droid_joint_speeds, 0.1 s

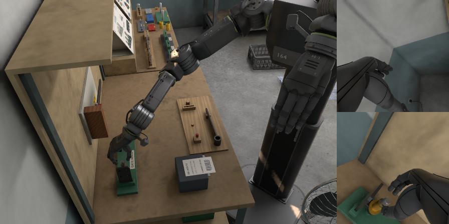R joints 52 35 -58 54 29 -55 63, 664 -368 133, 3 3 -100, 81 -58 0, 31, tips 13 17 105, 20 61 106, 5 61 105, -9 34 55, -18 33 49. L joints 139 29 -118 92 100 -68 58, 563 110 574, 0 0 -100, -100 0 0, 81, tips 13 10 103, 18 -89 104, 3 -90 105, -11 -90 102, -24 -88 86. Torso joints 924. Base. Camera 1010 213 941, -54 -51 -67, -66 75 -4

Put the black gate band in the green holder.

[-0.20, 0.40, 0.06, 1.00, 0.02, -0.38, 0.20, 0.61, 0.000, 0.000, 0.000, 0.000, 0.000, 0.000, 0.000, 0.000, 0.000, 0.000, 0.000, 0.000, 0.000, 0.000, 0.000, 0.01, 0.00, 0.00, 0.01, 0.00, 0.00, 0.01, 0.00, 0.000, 0.000, 0.000, 0.000, 0.000, 0.000, 0.000, 0.000, 0.000, 0.000, 0.000, 0.000, 0.000, 0.000, 0.000, 0.000, 0.000, 0.000, 0.00]
